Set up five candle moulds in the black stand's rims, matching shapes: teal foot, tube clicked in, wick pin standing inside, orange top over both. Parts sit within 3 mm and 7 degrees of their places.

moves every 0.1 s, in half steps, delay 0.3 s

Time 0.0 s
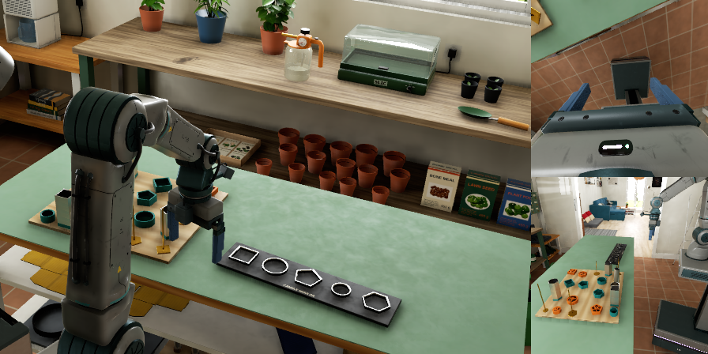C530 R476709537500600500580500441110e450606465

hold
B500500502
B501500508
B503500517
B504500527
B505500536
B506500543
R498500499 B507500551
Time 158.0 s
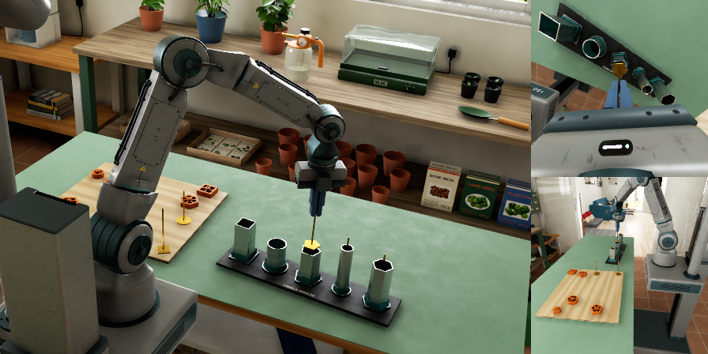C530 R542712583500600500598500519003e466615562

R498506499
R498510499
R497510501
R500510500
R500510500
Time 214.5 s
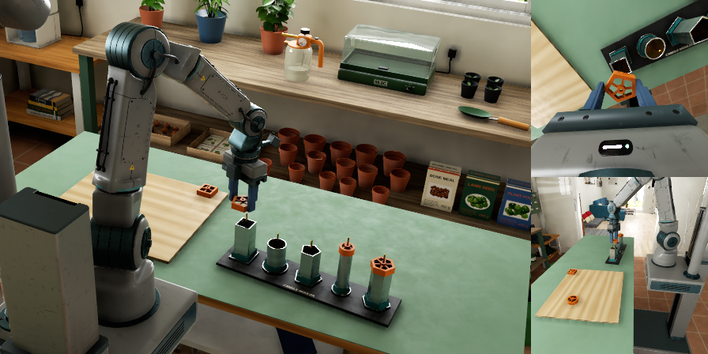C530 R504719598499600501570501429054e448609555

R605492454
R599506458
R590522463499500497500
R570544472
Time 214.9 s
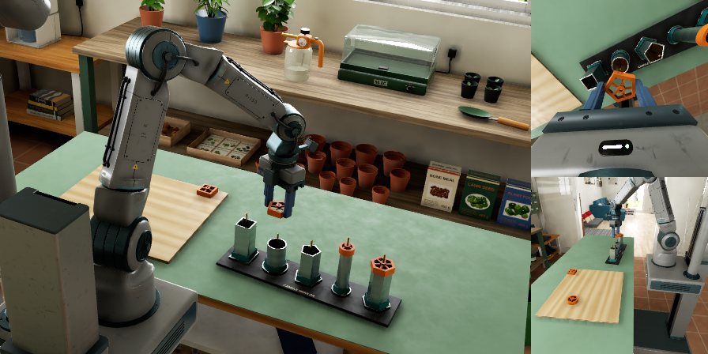C530 R526717589499600500570501429054e457612561

R547558480
R523554490
R509542495
R500522500
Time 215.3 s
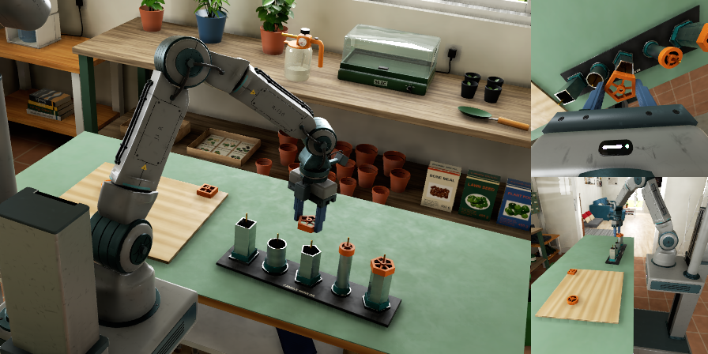C530 R541724583499600500570500429054e468619568

R498508499
hold
hold
R500500500
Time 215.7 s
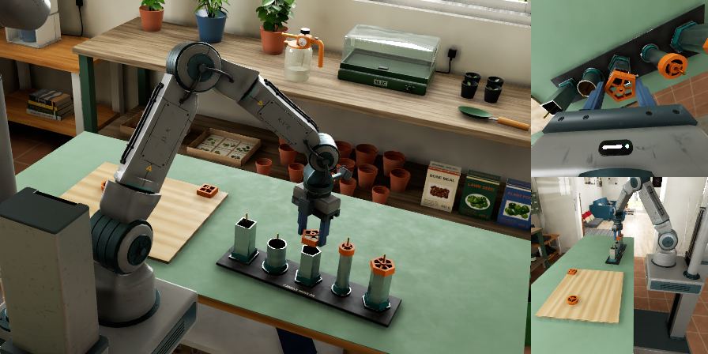C530 R542730583500600500570500429054e471621570

R499504502500498500500
R499508502
R499512502500498500500
R499512502e501506509
R498512499e501506509
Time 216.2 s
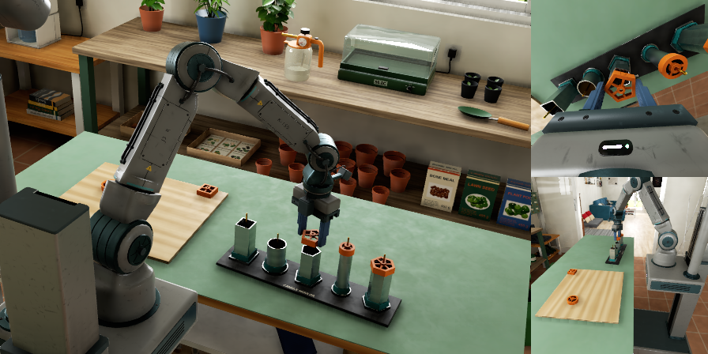C530 R542731583500600500571500429054e472621570

R498510499
R500510500
R500512500
R500512500
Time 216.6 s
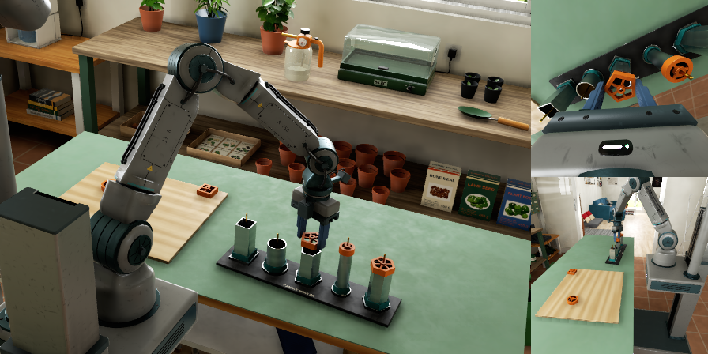C530 R542733583500600500571500430054e472622571

R500512500
R500510500
R500512500
R500510500
